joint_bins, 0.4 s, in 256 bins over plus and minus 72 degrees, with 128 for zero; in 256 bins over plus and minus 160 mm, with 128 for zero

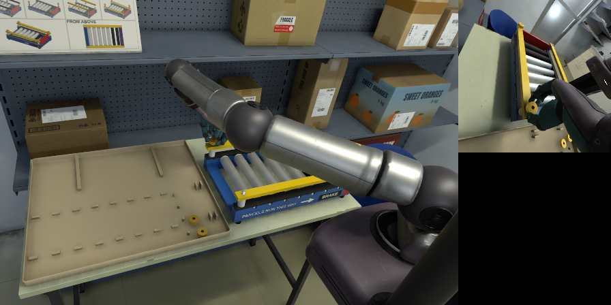R joints -45 86 -75 39 47 106 125, 610 186 131, 0 0 -100, -52 -85 0, 19, tips 15 30 124, 24 64 125, 5 64 124, -10 43 56, -22 42 51. Torso joints 666. Base. Camera -156 539 710, 71 -39 -59, -39 -91 13

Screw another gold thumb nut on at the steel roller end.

123 128 127 134 125 121 117 15 126 118 131 129 135 130 128 132 129 128 128 128 128 128 128 128 128 128 128
